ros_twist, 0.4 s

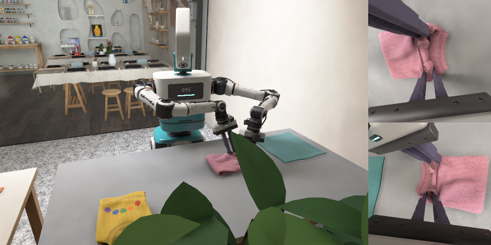R 352 209 824, 23 26 -94, 9 -97 -24, 19. L 475 226 821, 18 -26 -95, -9 96 -27, 20. Base. Camera 1429 -323 1478, -90 22 -38, 24 97 0

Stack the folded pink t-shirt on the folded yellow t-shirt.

right_twist: {linear: {x: -0.001, y: 0.016, z: 0.000}, angular: {x: 0.04, y: 0.00, z: 0.00}}
right_gripper: {position: 0.020}
left_twist: {linear: {x: -0.001, y: 0.016, z: 0.000}, angular: {x: 0.03, y: 0.01, z: 0.00}}
left_gripper: {position: 0.020}
cmd_vel: {linear: {x: 0.000, y: 0.000}, angular: {z: 0.000}}
